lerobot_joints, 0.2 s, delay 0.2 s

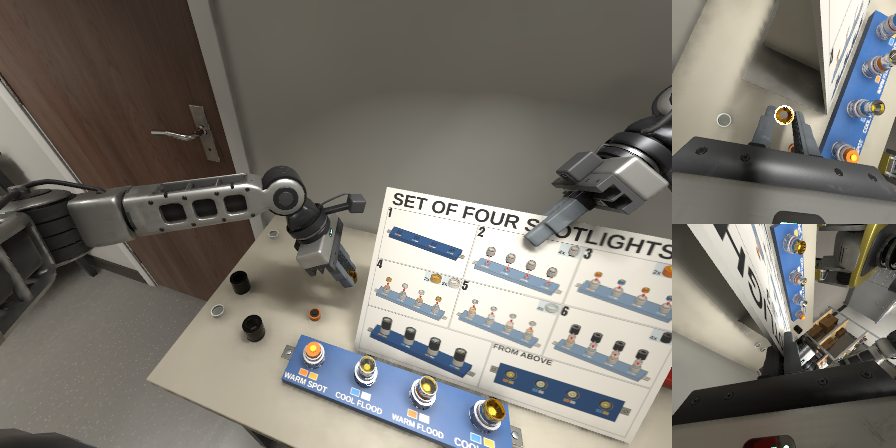R joints 90 44 -87 73 -48 96 -45, 459 -174 241, -39 55 -74, -87 5 50, 3. L joints 64 46 -77 106 84 -62 -28, 432 87 94, 6 -48 -87, -99 -13 0, 25. Torso joints 429. Base. Camera 121 23 508, 71 20 -67, 27 -96 0
{"right_j1.pos": 89.7, "right_j2.pos": 43.6, "right_j3.pos": -87.0, "right_j4.pos": 73.0, "right_j5.pos": -48.4, "right_j6.pos": 95.9, "right_j7.pos": -45.2, "right_grip.pos": 3, "left_j1.pos": 64.0, "left_j2.pos": 45.8, "left_j3.pos": -77.4, "left_j4.pos": 105.9, "left_j5.pos": 84.0, "left_j6.pos": -62.4, "left_j7.pos": -27.6, "left_grip.pos": 23, "t1.pos": 428.7, "forward.pos": 0.0, "left.pos": 0.0, "turn_left.pos": 0.0}

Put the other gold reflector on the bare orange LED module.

{"right_j1.pos": 90.5, "right_j2.pos": 41.4, "right_j3.pos": -86.7, "right_j4.pos": 70.7, "right_j5.pos": -48.1, "right_j6.pos": 96.8, "right_j7.pos": -44.4, "right_grip.pos": 0, "left_j1.pos": 61.8, "left_j2.pos": 58.3, "left_j3.pos": -77.8, "left_j4.pos": 127.2, "left_j5.pos": 82.3, "left_j6.pos": -63.5, "left_j7.pos": -23.9, "left_grip.pos": 17, "t1.pos": 428.4, "forward.pos": 0.1, "left.pos": -0.1, "turn_left.pos": 0.0}
